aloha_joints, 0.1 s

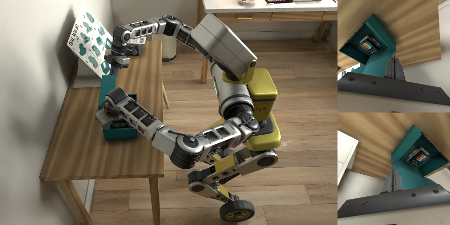R joints 107 38 -89 81 102 -78 -2, 561 -140 151, 30 31 -90, -73 68 -1, 2. L joints 114 37 -100 83 108 -72 -1, 556 130 152, 30 -30 -90, 73 69 1, 2. Torso joints 204. Base. Camera 357 860 985, -4 -68 -73, -100 6 0
[1.994, 0.638, -1.740, 1.444, 1.889, -1.256, -0.015, 0.02, 1.862, 0.658, -1.547, 1.421, 1.776, -1.353, -0.036, 0.02, 0.204, 0.000, 0.000, 0.000]

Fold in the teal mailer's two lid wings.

[2.008, 0.588, -1.769, 1.422, 1.835, -1.235, 0.169, 0.00, 1.875, 0.614, -1.572, 1.401, 1.719, -1.340, 0.144, 0.00, 0.204, 0.000, 0.000, 0.000]
